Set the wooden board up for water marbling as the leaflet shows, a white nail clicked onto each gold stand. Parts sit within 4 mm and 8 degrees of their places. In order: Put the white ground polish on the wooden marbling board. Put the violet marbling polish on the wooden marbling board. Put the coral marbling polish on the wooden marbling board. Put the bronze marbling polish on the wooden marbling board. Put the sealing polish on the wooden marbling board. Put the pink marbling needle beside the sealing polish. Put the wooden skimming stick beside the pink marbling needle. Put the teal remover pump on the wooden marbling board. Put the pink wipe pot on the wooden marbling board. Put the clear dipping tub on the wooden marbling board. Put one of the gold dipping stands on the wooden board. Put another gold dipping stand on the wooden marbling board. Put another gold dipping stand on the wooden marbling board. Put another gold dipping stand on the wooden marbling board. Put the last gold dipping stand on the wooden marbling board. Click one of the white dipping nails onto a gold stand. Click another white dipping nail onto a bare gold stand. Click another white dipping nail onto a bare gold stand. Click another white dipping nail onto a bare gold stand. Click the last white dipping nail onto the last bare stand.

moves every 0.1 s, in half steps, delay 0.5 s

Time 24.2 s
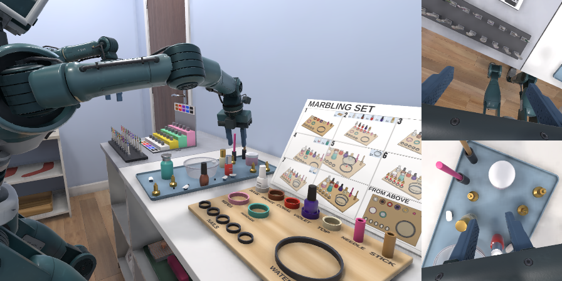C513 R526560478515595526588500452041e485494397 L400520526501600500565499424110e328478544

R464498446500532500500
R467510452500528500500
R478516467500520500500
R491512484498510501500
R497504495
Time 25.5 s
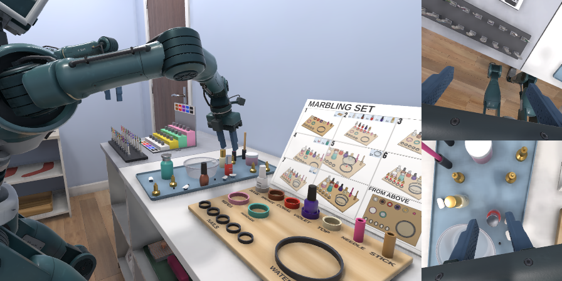C513 R517560465521596521573500431041e485488384 L400520526501600500565499424110e328478544

R500514500
R500504500
hold
hold
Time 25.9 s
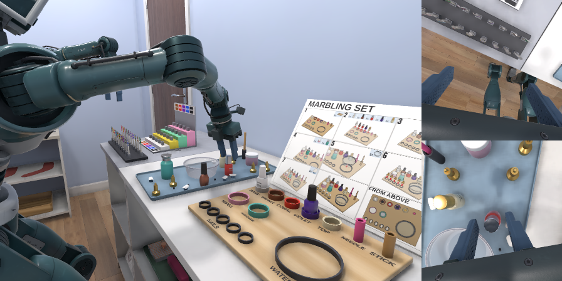C513 R517569465520596521573500431041e486492385 L400520526501600500565499424110e328478544

R500500500500502500460
hold
hold
hold
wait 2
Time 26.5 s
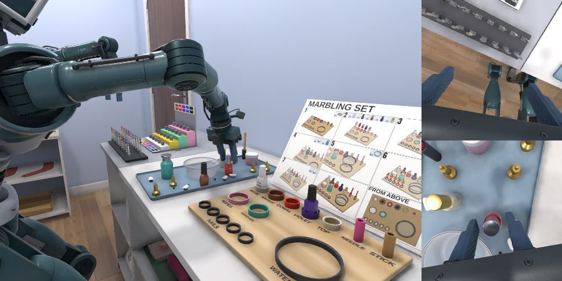C513 R517572465520596521573500431041e486493386 L400520526501600500565499424110e328478544

R502486499
R501460497
R508432485
R520414462e492466455
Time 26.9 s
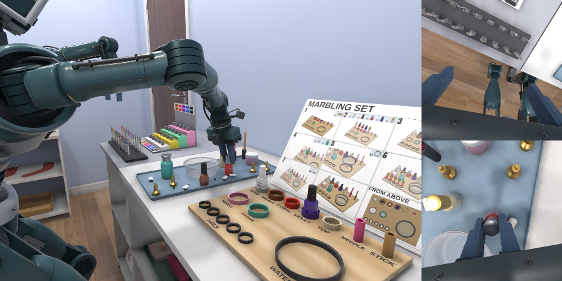C513 R517572465521596521572500431020e486493386 L400520526501600500565499424110e328478544

R535414434e489470438
R546430412e487484425
R555448396500502500500e485496422
R560466391
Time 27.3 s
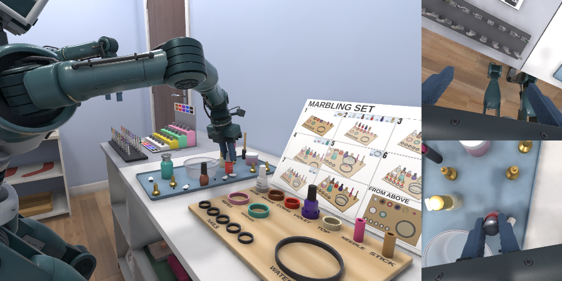C513 R517568465521596521572500431020e486492385 L400520526501600500565499424110e328478544

R561478386498502501500
R561488386498502501500
R563498385499504498500
R562510387
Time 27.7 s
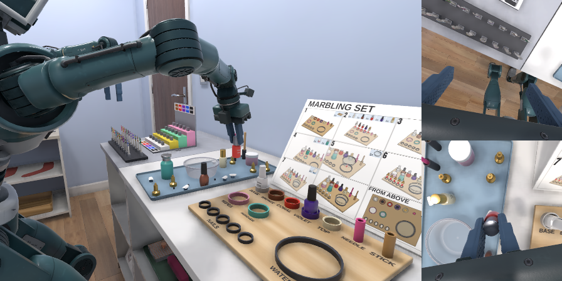C513 R524551452521595521572500431020e483487372 L400520526501600500565499424110e328478544

R558530396
R552556406500502500500
R537570433
R520570462e502512499
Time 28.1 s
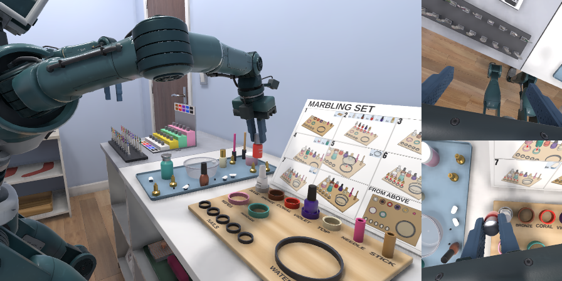C513 R537546428521596521571500430020e480489357 L400520526501600500565499424110e328478544

R508552485
hold
R500504500
hold
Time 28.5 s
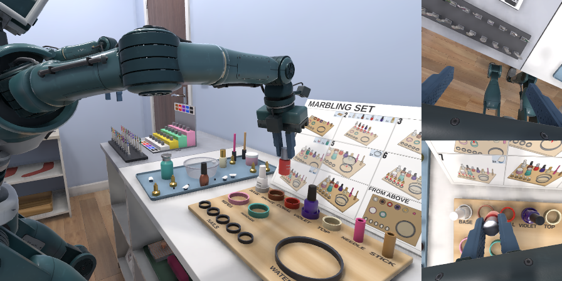C513 R549552405522595521570500429020e477495349 L400520526501600500565499424110e328478544

hold
R498508501
R499516503
R501518502
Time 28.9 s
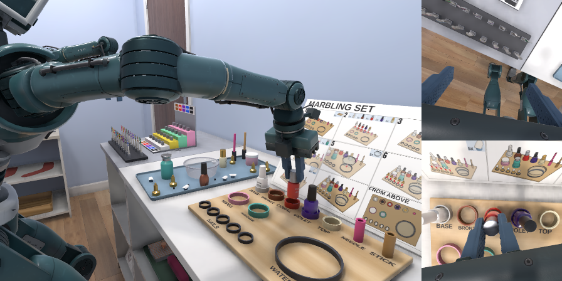C513 R552563400522595520570499428020e477497349 L400520526501600500565499424110e328478544

R500518500
R499520498
R500520500
R503512501
R500504500
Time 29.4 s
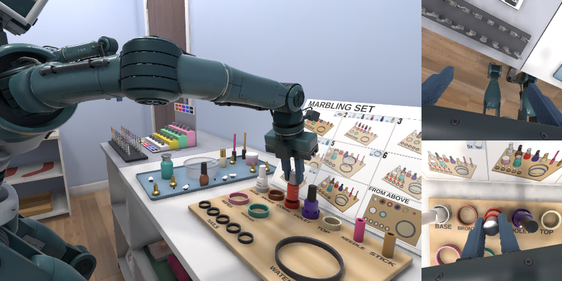C513 R552564400522595520570499428020e477498349 L400520526501600500565499424110e328478544

hold
hold
R500500500500500500521
hold
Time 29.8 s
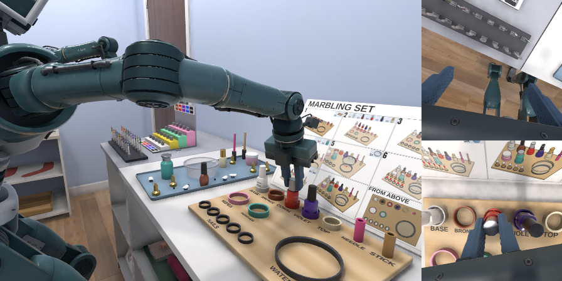C513 R552568400522595520570499428020e478499349 L400520526501600500565499424110e328478544

hold
hold
hold
hold
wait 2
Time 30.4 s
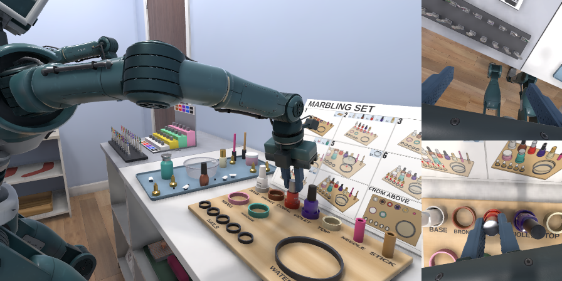C513 R552569400522595520570499428020e478499350 L400520526501600500565499424110e328478544

R500496500
R500472500
R496446502
R482428512500502500500
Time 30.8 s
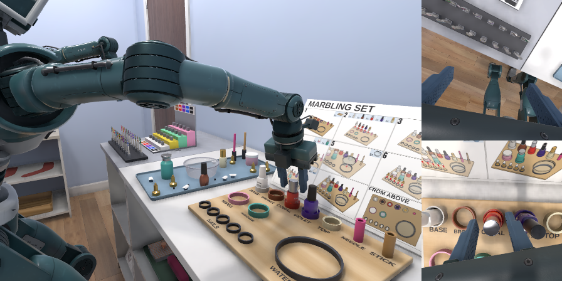C513 R552569400522595520570499428041e478499350 L400520526501600500565499424110e328478544

R463424524500504500500
R443438542500508500500
R424460557500510500500
R412484565498510501500
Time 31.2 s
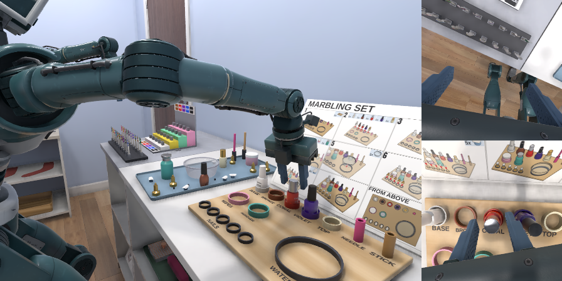C513 R552565400522595520570499428041e478498349 L400520526501600500565499424110e328478544

R409500567500510500500e497488499
R409514567501510502500
R409520567501510502500
R411524566501510502500
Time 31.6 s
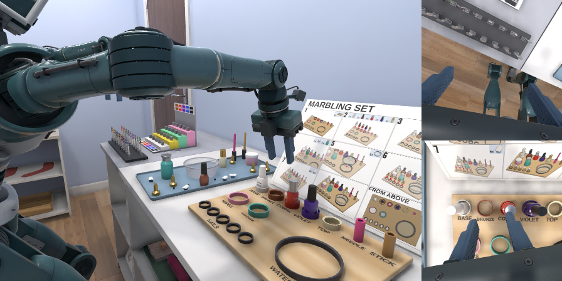C513 R542551407523595520567499425041e475496345 L400520526501600500565499424110e328478544

R412524568501510502500
R413522567500510500500
R420522559500510500500e520482550
R436524546501508502500e517484548
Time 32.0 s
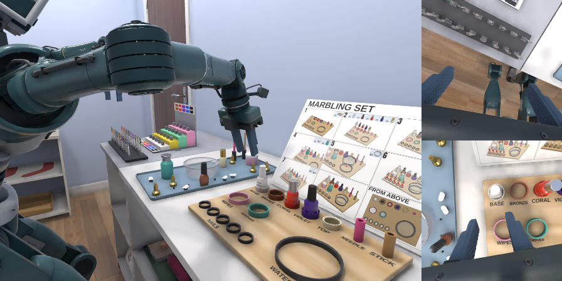C513 R522552422524595518561499421041e474494345 L400520526501600500565499424110e328478544

R456526533e513490536
R477516517501502502500
hold
R500500500
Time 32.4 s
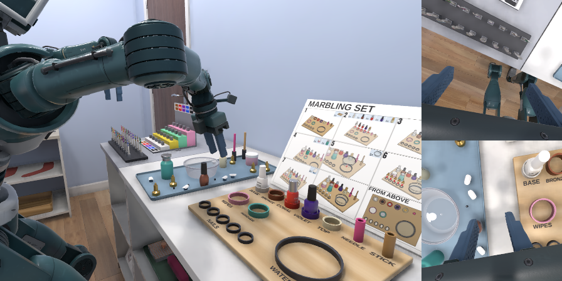C513 R504557436525595516555499416041e478491352 L400520526501600500565499424110e328478544

hold
hold
R500500500
R500508500
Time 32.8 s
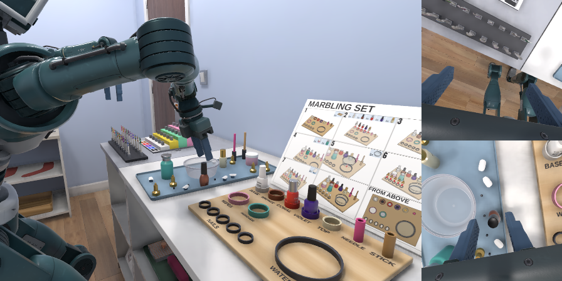C513 R495561442525596515552500415041e481489360 L400520526501600500565499424110e328478544

R497522499
R497534499
R497540499
R500538500
R500532500
R500520500
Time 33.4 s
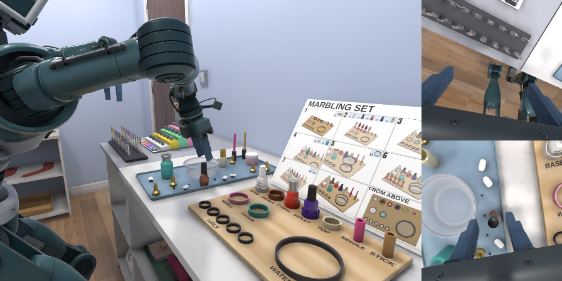C513 R495561442525596515552500415041e481489360 L400520526501600500565499424110e328478544

R500510500
hold
hold
R500498500502500499460
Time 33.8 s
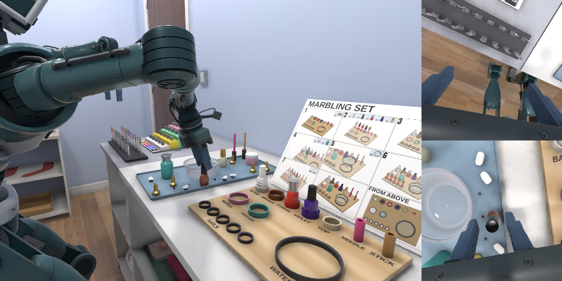C513 R495569442525596515552500415041e482492362 L400520526501600500565499424110e328478544

hold
R500500500500500500500
hold
hold
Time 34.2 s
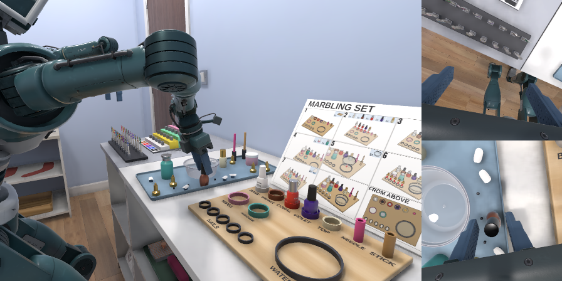C513 R495572442525596515552500415041e482493363 L400520526501600500565499424110e328478544

hold
R500496500
R502474499
R504446498500496500500
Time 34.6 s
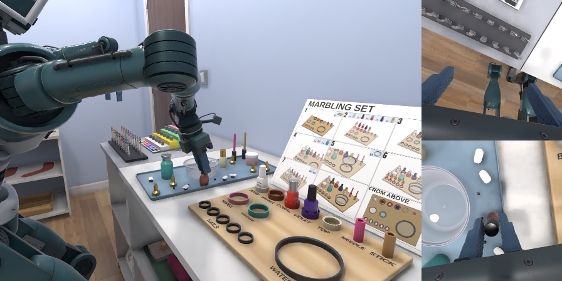C513 R495572442525596516552500415020e482493362 L400520526501600500565499424110e328478544

R515418490500488500500e484474470
R529402482498476501500
R548404472498462501500
R562424462498450501500
